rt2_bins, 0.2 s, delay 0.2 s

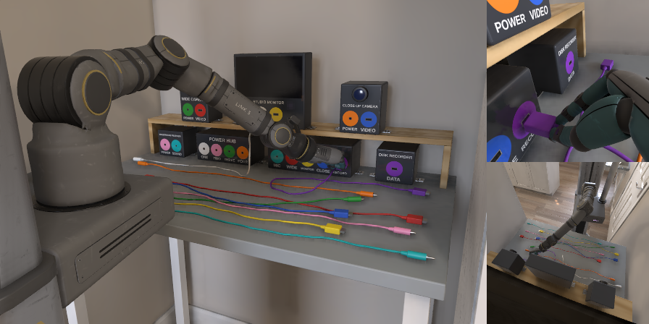R 628 -332 43, 76 -12 -64, -15 -99 1, 0, tips 12 32 105, 14 48 107, 5 37 57. Base. Camera -433 -444 363, 91 32 -28, 32 -95 -3

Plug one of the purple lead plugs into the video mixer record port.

0 128 128 128 128 128 128 255 128 128 128 128 128 128 128 128 127 128 128 128
